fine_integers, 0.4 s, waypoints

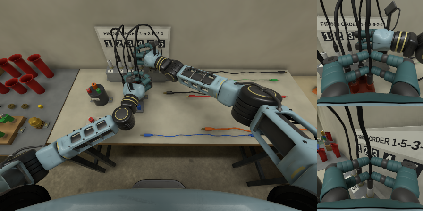R 690 103 176, 65 76 1, 76 -65 0, 0, tips 19 -8 109, 19 8 109, -19 9 109, -19 -9 109. L 561 79 151, 98 -18 0, -18 -98 0, 1, tips 19 8 109, 19 -9 109, -19 -9 110, -19 9 109. Base. Head 0 57. Camera 125 1 571, 54 0 -84, 0 -100 0
69042,10284,17624,-17004,-7868,-17114,21,1856,-810,10884,1857,831,10864,-1857,916,10858,-1857,-878,10890,56073,7858,15107,21242,-1946,21300,87,1856,785,10903,1857,-923,10899,-1857,-864,10955,-1857,883,10926,0,0,0,16,9931

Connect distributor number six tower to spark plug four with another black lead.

69027,10322,17720,-16997,-7856,-17114,2087,1856,-1817,10881,1857,1943,10909,-1857,1894,10932,-1857,-1943,10958,56049,7868,15172,21249,-1947,21293,2115,1856,1976,10912,1857,-1935,10919,-1857,-1918,10911,-1857,1951,10883,12,-17,0,-5,9931
